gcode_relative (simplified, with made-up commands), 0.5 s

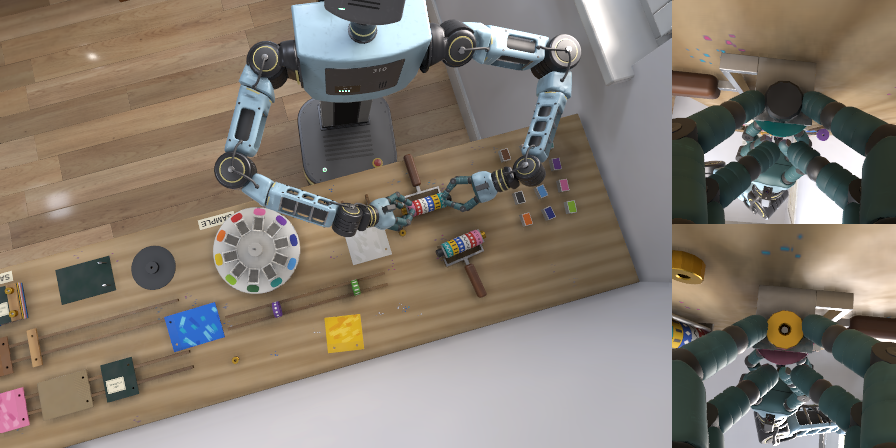R 453 88 48, -10 81 -58, -98 -19 -9, 19, tips 19 -17 130, 19 18 131, -19 12 129, -19 -12 129. L 435 216 51, 11 -80 -59, 98 19 -9, 20, tips 18 17 131, 19 -19 131, -19 -10 129, -19 10 128. Base. Camera 603 -139 1164, -12 2 -99, 13 99 0

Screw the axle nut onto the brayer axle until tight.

T1 G91 G1 X0.0 Y0.0 Z0.0 A0.0 B0.0 C0.0 S1.6
T1 M100 (thumb) 0.1 9.7 -4.9
T1 M100 (index) 0.0 -12.7 -8.7
T1 M100 (middle) 0.0 -12.4 -8.0
T1 M100 (ring) 0.0 11.3 -6.8
T2 G91 G1 X0.0 Y0.0 Z0.0 A0.0 B0.0 C0.0 S4.1
T2 M100 (thumb) -0.1 -5.4 -2.7
T2 M100 (index) 0.0 7.9 -5.6
T2 M100 (middle) 0.0 6.4 -3.7
T2 M100 (ring) 0.0 -5.4 -3.7
